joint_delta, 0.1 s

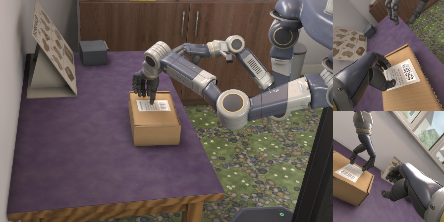R joints 28 -4 -1 136 30 -63 -23, 450 -273 161, 61 0 -79, 79 1 61, 34, tips 15 22 125, 21 71 126, 4 71 126, -13 72 122, -27 74 110. L joints -9 76 -58 45 77 -71 -35, 564 -152 110, -1 2 -100, -18 98 2, 41, tips 15 -19 125, 22 -76 125, 4 -76 126, -12 -73 122, -27 -76 109. Torso joints 497. Base. Camera 752 1215 876, -16 -85 -51, -99 14 7

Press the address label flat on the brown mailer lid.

R500499500501500500500501t500500500l500500500 L562496507596489467549501t500500500i500501500m500500500r500499500l500499500 B500500500
